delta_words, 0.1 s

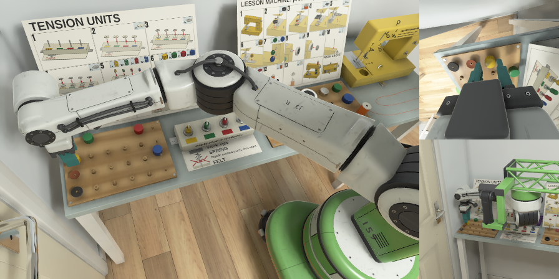R -276 664 361, 0 100 0, -35 0 94, 34. Base. Camera 704, 10 83 54, 99 -12 0

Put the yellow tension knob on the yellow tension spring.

R down 7 away 1 B500500500
